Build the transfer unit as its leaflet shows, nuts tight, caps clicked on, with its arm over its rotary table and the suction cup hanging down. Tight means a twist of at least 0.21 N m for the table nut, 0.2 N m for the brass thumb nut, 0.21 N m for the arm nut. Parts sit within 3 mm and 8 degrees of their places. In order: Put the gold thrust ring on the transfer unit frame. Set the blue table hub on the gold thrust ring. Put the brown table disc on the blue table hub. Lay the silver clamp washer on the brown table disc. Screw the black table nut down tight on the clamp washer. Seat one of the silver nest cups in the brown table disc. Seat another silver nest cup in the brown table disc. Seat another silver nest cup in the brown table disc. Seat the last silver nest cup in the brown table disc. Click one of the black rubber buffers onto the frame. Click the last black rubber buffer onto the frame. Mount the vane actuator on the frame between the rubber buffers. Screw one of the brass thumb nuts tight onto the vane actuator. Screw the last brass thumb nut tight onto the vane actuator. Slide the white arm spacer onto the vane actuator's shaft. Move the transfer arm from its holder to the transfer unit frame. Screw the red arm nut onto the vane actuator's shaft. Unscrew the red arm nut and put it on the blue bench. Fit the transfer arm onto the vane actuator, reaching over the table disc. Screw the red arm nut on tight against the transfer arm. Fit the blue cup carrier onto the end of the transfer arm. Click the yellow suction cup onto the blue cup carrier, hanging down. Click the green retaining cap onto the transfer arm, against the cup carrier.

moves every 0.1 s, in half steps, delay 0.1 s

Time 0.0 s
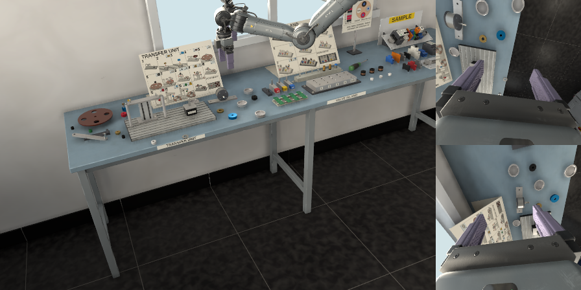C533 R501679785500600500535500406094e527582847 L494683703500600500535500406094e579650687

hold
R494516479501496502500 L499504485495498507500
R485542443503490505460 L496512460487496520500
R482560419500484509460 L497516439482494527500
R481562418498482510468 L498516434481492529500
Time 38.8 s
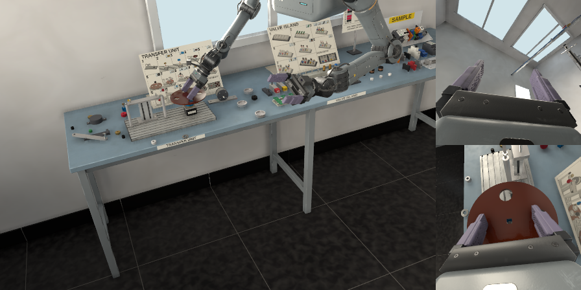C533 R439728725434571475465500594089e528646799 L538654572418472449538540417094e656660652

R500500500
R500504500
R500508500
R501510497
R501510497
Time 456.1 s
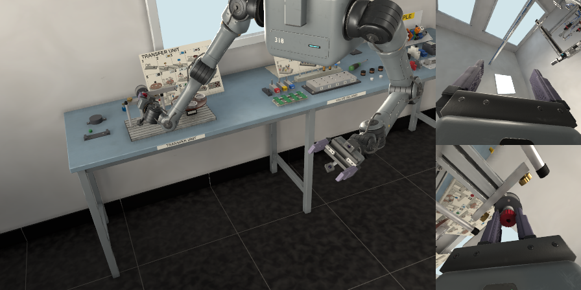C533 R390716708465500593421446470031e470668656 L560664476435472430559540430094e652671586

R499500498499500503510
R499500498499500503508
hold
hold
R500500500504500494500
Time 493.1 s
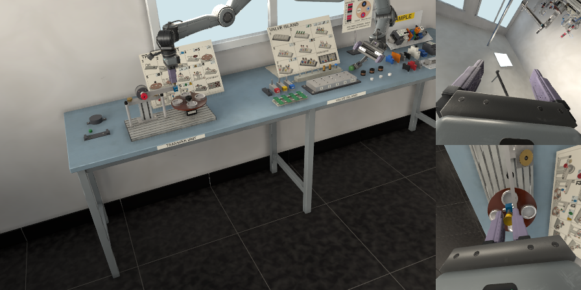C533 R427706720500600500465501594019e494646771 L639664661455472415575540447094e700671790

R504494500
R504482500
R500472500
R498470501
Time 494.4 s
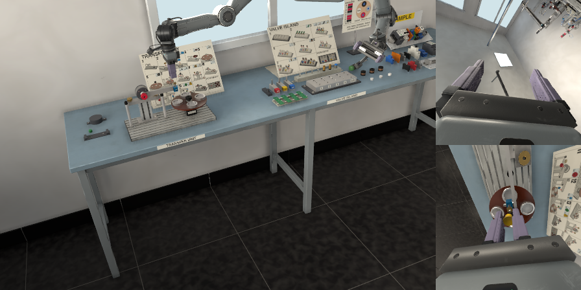C533 R428702720501600500465500594020e494645770 L639664661455472415575540447094e700671790

R498522501
R499516498
R500512500
R500506500
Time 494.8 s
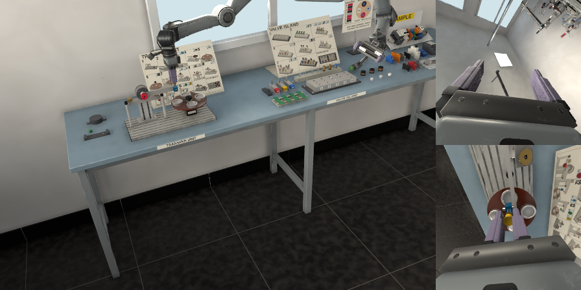C533 R427706720500600500465500594020e494646771 L639664661455472415575540447094e700671790

hold
hold
hold
R497500499
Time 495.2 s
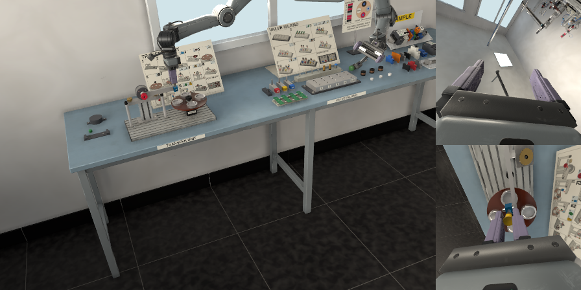C533 R427706720500600500465500594020e494646771 L639664661455472415575540447094e700671790

R497502499
R497506499
R500512500
R503518501
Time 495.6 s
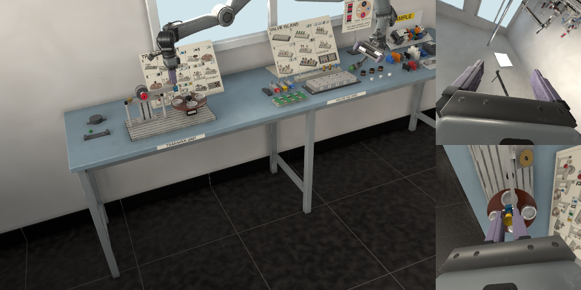C533 R427707719500600500465500594020e493645771 L639664661455472415575540447094e700671790

R503522501
R505524502
R508526503
R511526504
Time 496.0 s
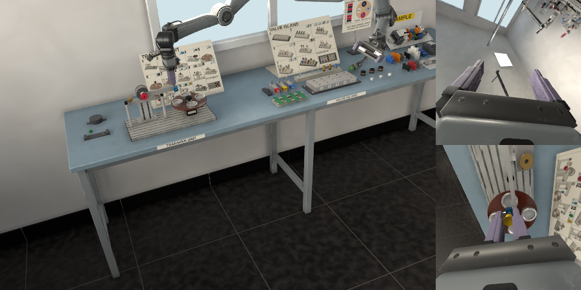C533 R426707719499600500465500594020e493644772 L639664661455472415575540447094e700671790

hold
hold
R513510504
R513496504
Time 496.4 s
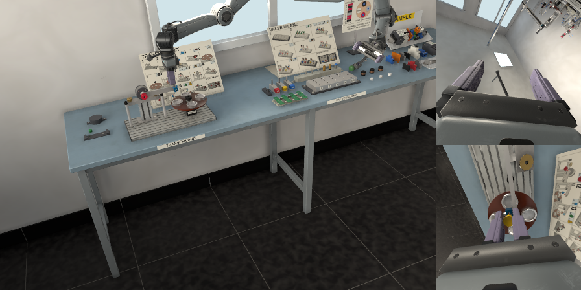C533 R426707719499600499465500594020e493645772 L639664661455472415575540447094e700671790

R508494503
hold
hold
R500500500500500500509
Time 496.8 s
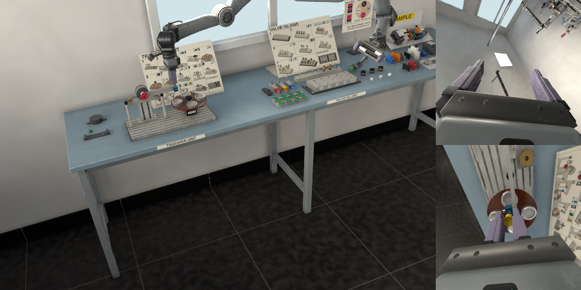C533 R427707719500600500465500593020e493645771 L639664661455472415575540447094e700671790

R500502500
hold
hold
hold
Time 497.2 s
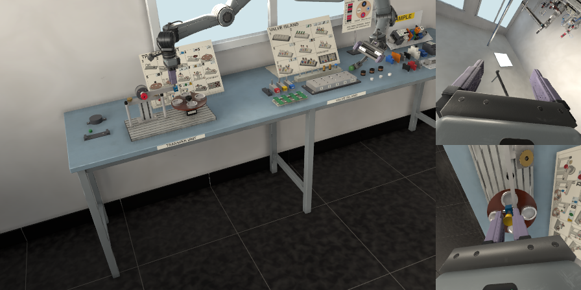C533 R427707720499600500464500593021e493645772 L639664661455472415575540447094e700671790

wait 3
R501502502
hold
hold
R505502502499500503500
R511504504499500507500
R516504505496500511500
R520506508495500512500
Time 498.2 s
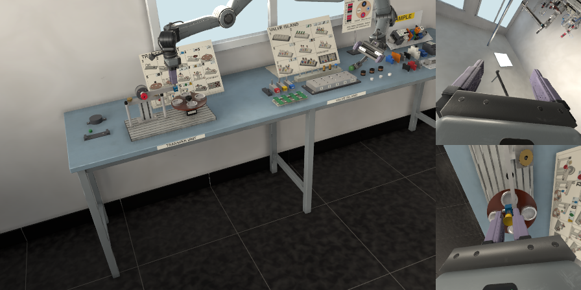C533 R428707720496600499465500594021e497651773 L639664661455472415575540447094e700671790

R522512509496500513500
R522516509495500516500
R525522510492500520500
R525530510491500522500
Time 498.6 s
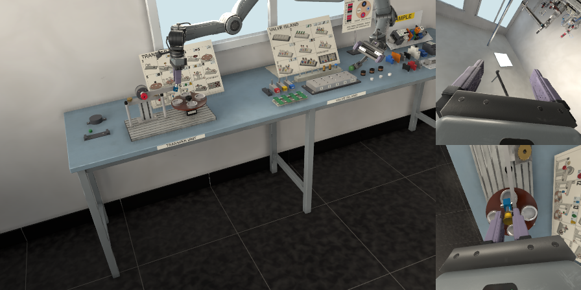C533 R433709722484598494465500594021e505662780 L639664661455472415575540447094e700671790

R520538508490500525509
R513542507489500528500
R505544502487500529500
R496544497487500529500
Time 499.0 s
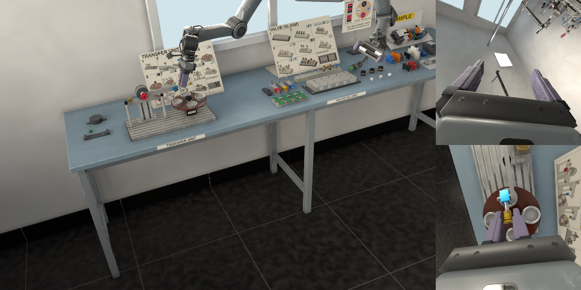C533 R437717724465593488465499594021e507669800 L639664661455472415575540447094e700671790

R488542495488500530500
R482540491488498530500
R477532489488498526500
R473526491490500525500
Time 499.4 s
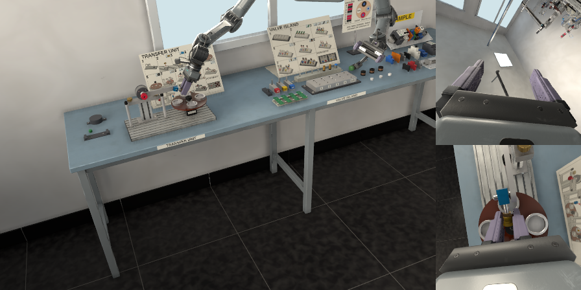C533 R434726722446582480465499594022e501663813 L639664661455472415575540447094e700671790

R471518492491500522500
R471512492492500520500
R476508492493500517500
R478504491494500514500
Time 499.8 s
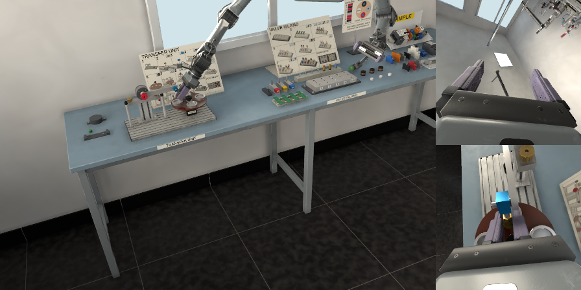C533 R429730720434571476465500594021e498661812 L639664661455472415575540447094e700671790

R481502494495500512500
R484500495496500511500
R492498497
R497498499
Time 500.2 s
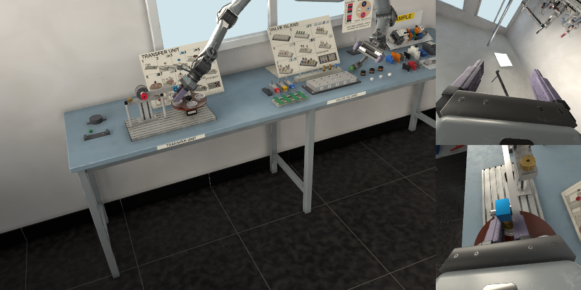C533 R425730719429565473465500594021e497660811 L639664661455472415575540448094e700671790

hold
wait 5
R499498498500500500510
hold
hold
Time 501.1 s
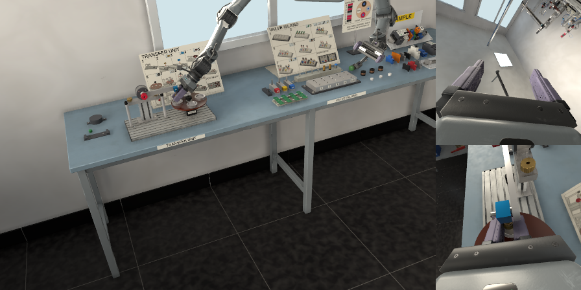C533 R425730719429565473465500594021e497660811 L639664661455472415575540447094e700671790

R500498500
hold
hold
hold
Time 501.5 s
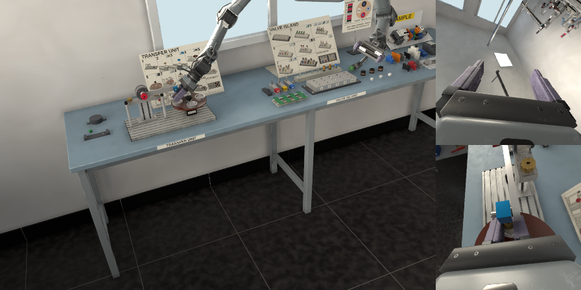C533 R425730719429565473465500594021e497660811 L639664661455472415575540447094e700671790

hold
hold
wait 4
R500502500
Re507506501
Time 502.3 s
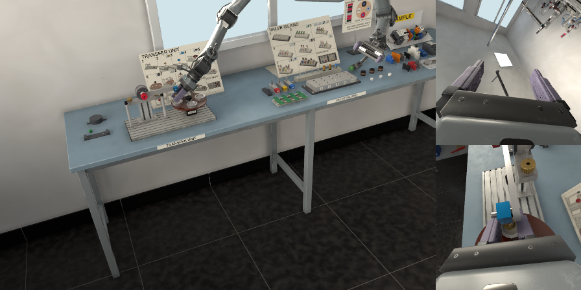C533 R425730719429565473465500594031e497660811 L639664661455472415575540447094e700671790

R500500500
hold
R503496501
R517484507
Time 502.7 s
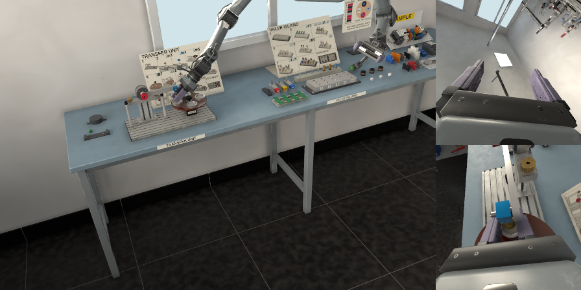C533 R425730719429565473465500594031e498661811 L639664661455472415575540447094e700671790

R531472513
R537466515
R538464513
R535458512502504499500
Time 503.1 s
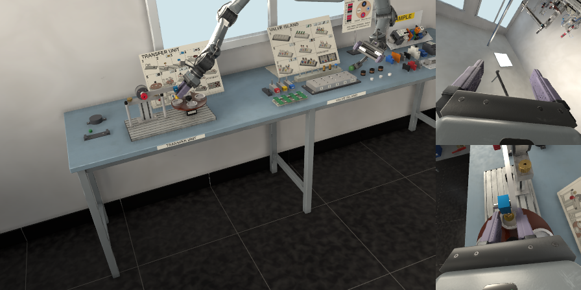C533 R432723722429565473465500594031e497659819 L639664661455472415575540447094e700671790

R528452511504512500500
R515444508507520496500
R500436504510528493500
R483432502509530487500
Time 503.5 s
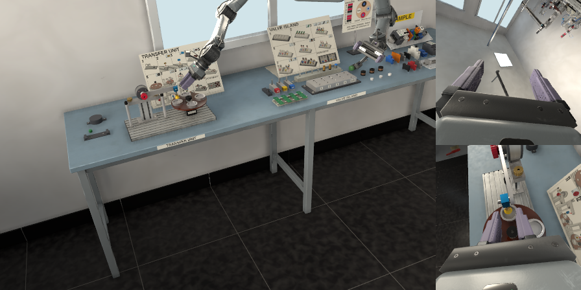C533 R437712724428567483475497597031e497659818 L639664661455472415575540447094e700671790

R474434502509526482500
R476450505508520480500
R480464505505514484500
R488478504503508492500
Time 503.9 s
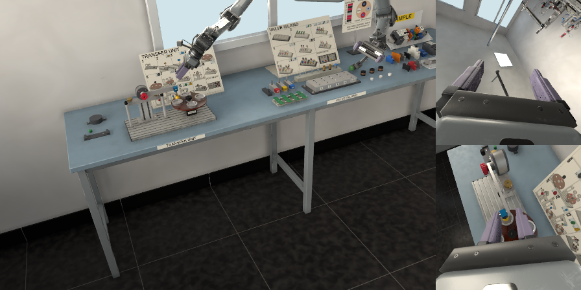C533 R432700725435576500492493599031e502665807 L639664661455472415575540448094e700671790

R492488502501506497500
hold
R499500498499500498500
hold
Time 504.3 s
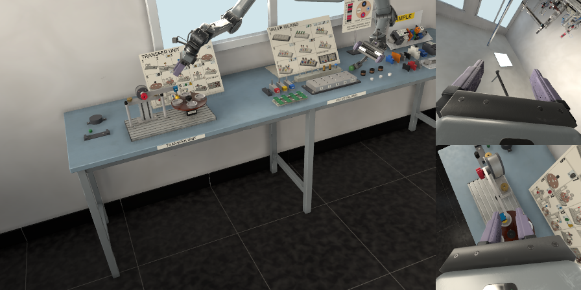C533 R430697725437578503495492600031e502665805 L639664661455472415575540447094e700671790

R500500500500500500500
B501500500
B503497500
B508492500
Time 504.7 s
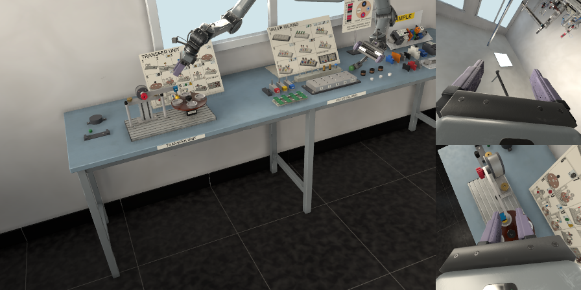C533 R430697725438578503495493600031e502665805 L639664661455472415575540447094e699671790

B514486500
B520480499
B525474499
B530469500
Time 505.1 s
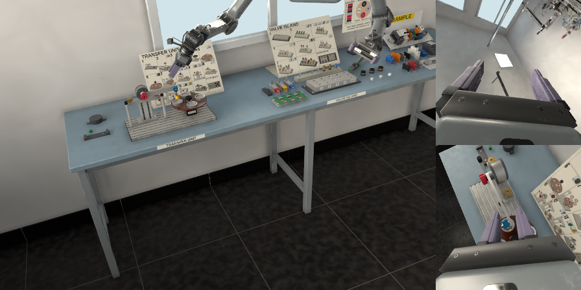C533 R421698722438578503495493600031e491665801 L630664657455472415575540447094e688671786

B534465500
R499498498 B538461499
B541458499
B544455499
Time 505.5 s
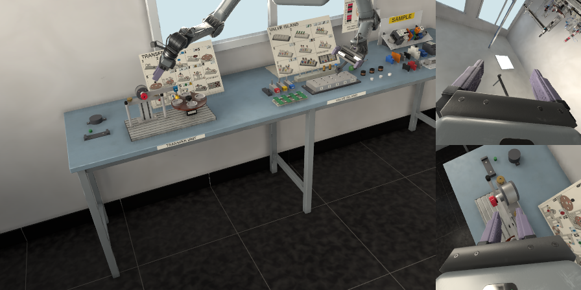C533 R400697714438578503495493600031e469665793 L609664649455472415575540447094e666671777

B547453499
B548451499
B549450499
B549450499
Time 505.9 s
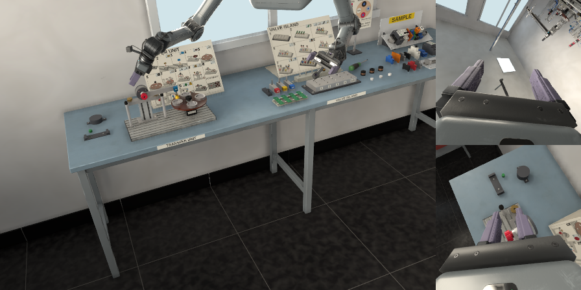C533 R372697704438578503495493600031e441665783 L581664639455472415575540447094e638671767

B548451499
B547452500
B545454500
B542457499
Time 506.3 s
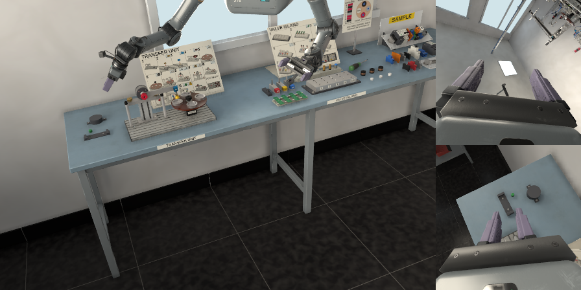C533 R343697694438578503495493600031e413665773 L552664628455472415575540447094e610671756

B539460499
B536464499
B532468499
B526473500
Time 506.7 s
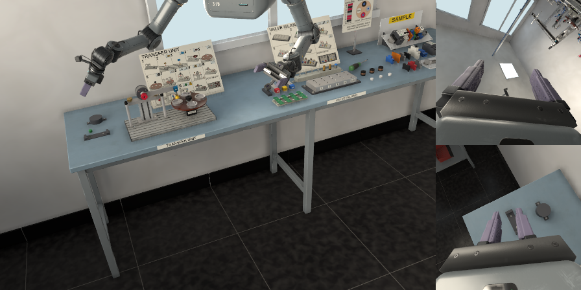C533 R321697687438578503496493600031e392665765 L529664620454472415574540447094e589671748

B521478500
B516484500
B510490500
B505495500
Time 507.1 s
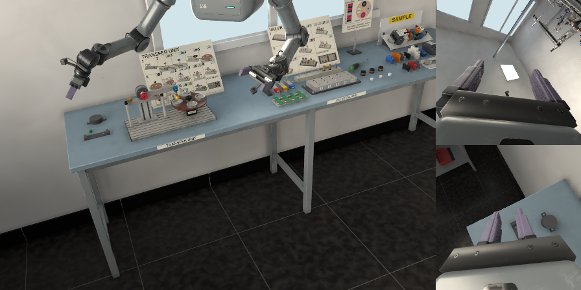C533 R309697682438578503496493600031e382665762 L517664616454472415574540447094e579671745

hold
hold
hold
hold
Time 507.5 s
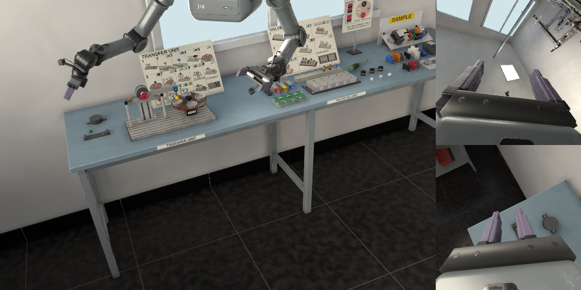C533 R308697682438578503496493600031e381665762 L517664616454472415574540447094e579671744

hold
R505526515498506487500
R512552530496512475500
R516562532496512470500
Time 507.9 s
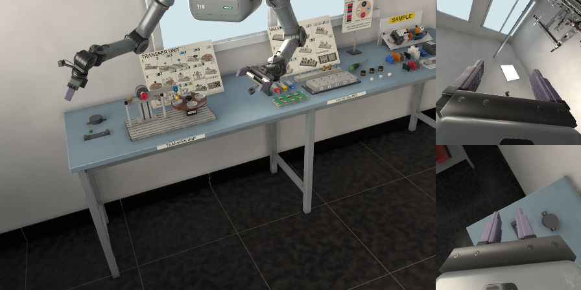C533 R309703685445584505500494600031e386669760 L516664616454472415574540447094e578671744

R513558531497512472500
R509558531496512475500
R506564530496512473500
R506570530496512473500
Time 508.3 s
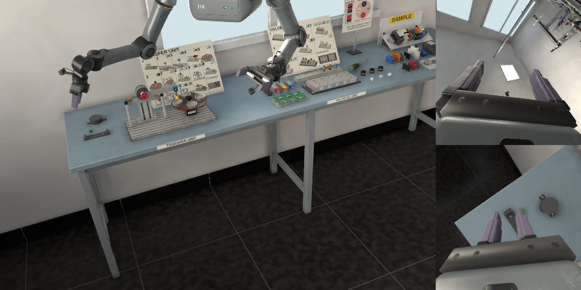C533 R312716692465593506508496600031e393673754 L517664616454472415574540447094e578671744

R506574530494512474500
R505578533494512474500
R504580531494512474500
R503582528493512477500
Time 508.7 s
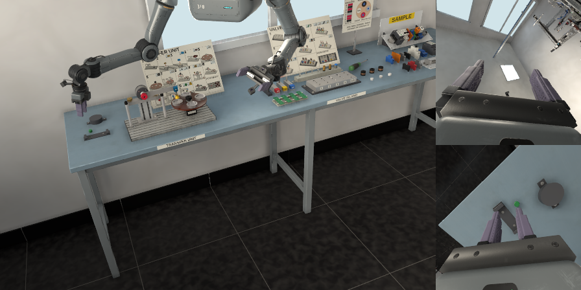C533 R313734699485599504516499599031e395674748 L517664616454472415574540447094e578671744

R502580526494512479500
R503566523496512482500
R501546515496508488500
R500528509497504495500
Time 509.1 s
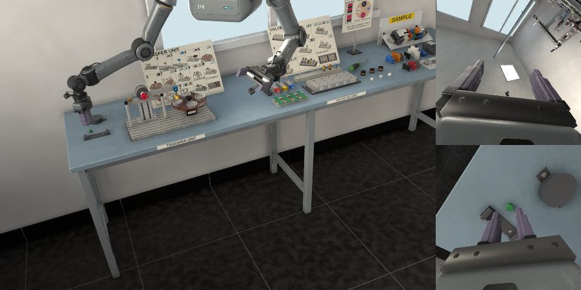C533 R313748704499600500524500597031e390670745 L516664616454472415574540447094e578671744

R500514504499502498500
hold
R500500500500500500500
hold
hold
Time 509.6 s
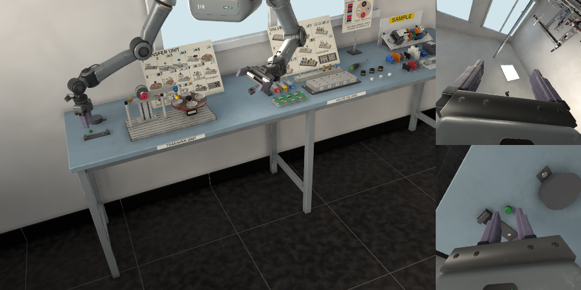C533 R313750704500600500525500597031e390670744 L516664616454472415574540447094e578671744

R500514500500514500500
R502528499500528500500
R504534498500526500500
R502534499500516500500
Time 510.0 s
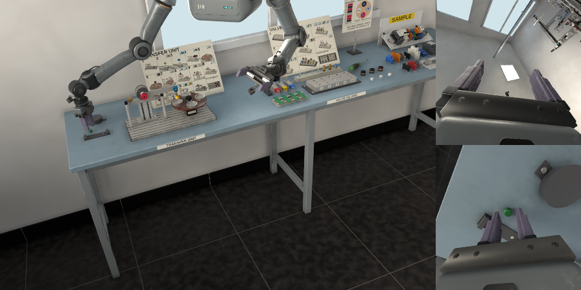C533 R314755704500600500539500592031e389669743 L516664616454472415574540447094e578671744

R500524500
R497514499
R500508500
R500502500
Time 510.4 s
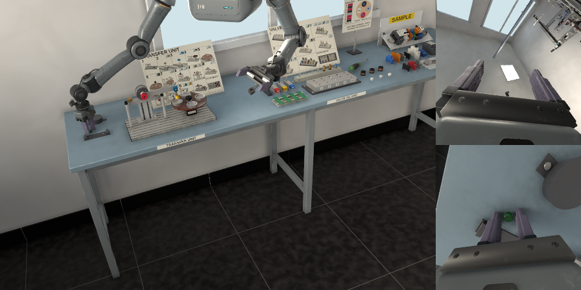C533 R314759704500600500541500591031e387667742 L516664616454472415574540447094e578671744

hold
R500500500500500500469
hold
hold
hold
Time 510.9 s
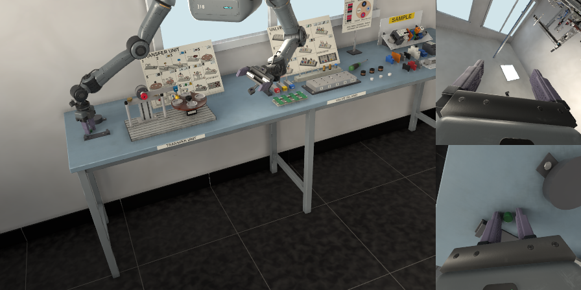C533 R314759704500600500541500591019e387667742 L516664616454472415574540447094e578671744

hold
hold
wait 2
R496476506504502503500e518514504
R494454514509506504500
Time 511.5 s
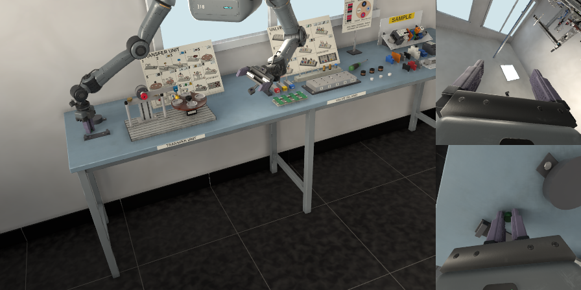C533 R313757705499600501542500591017e388668742 L516664616454472415574540447094e578671744

R492450529518510509500
R487450540524512513500
R482452545527514513500
R481456543528514515500
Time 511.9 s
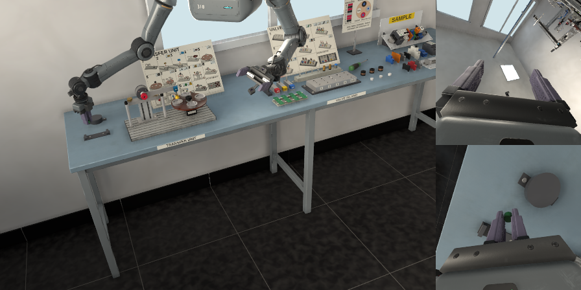C533 R310746712491598517550490586017e391671748 L517664616454472415574540447094e578671744

R479460544528514515500
R481464543528512515500
R487472531520510513500
R493484517510506506500
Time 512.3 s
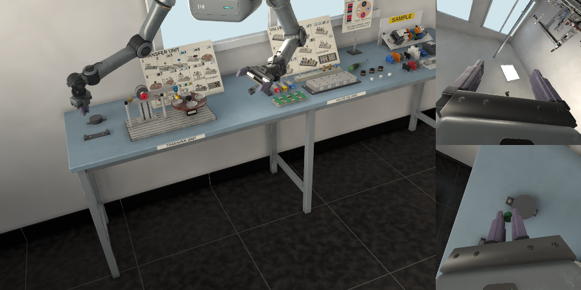C533 R307738721483592536560481578017e387669754 L516664616454472415574540447094e578671744

R497494508505502502500
hold
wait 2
B500502500
B501506500
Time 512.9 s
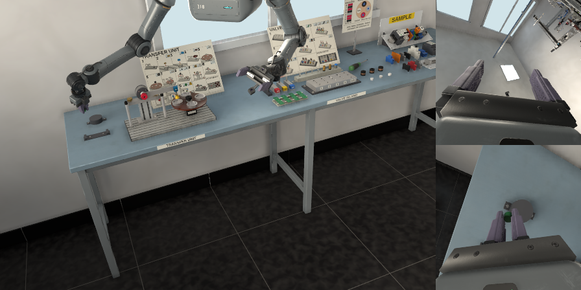C533 R306737722483591538560479577017e386669755 L516664616454472415574540447094e579671744

B502513500
B503520500
B504526500
B505532500
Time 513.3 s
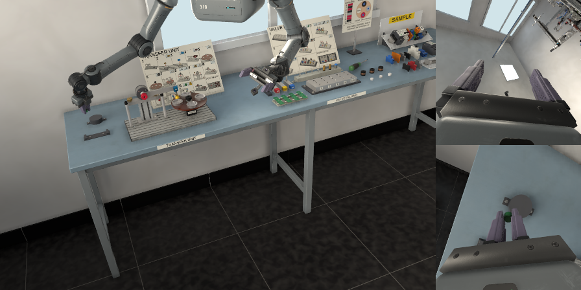C533 R312737718483591538560479577017e393669750 L522664612454472415574540447094e585671740

B506538500
B507544500
B508549500
B508553500
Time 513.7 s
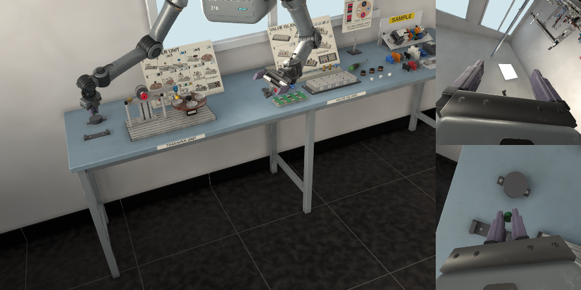C533 R327737708483591538560479577017e409669740 L537664602454472415574540447094e601671729

B509557500
B509561501
B510565501
B511567500
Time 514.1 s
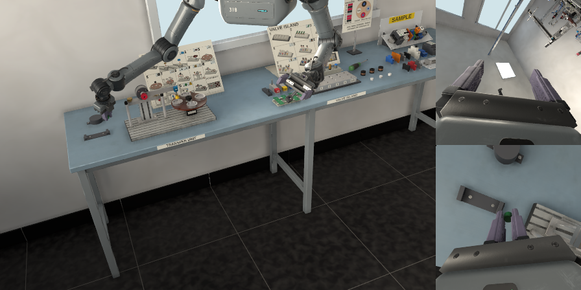C533 R348737694482591538560479577017e432669725 L559664588455472415574540447094e624671715

B511569500
B511570500
B511571500
B511571500
